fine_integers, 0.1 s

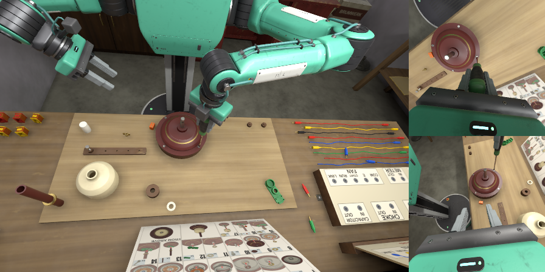R 413 -216 260, 0 67 -74, 100 1 1, 44. L 534 67 212, 1 0 -100, 66 76 0, 29. Base. Camera 848 -26 694, -49 16 -86, 6 99 15
41285,-21623,26017,-17842,-18006,-6983,4433,53399,6699,21216,10954,29360,-10,2877,0,0,0

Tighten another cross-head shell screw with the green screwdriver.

41282,-21615,26016,-17844,-18006,-6981,4433,53377,6724,21207,10964,29330,-25,11,1,1,-5
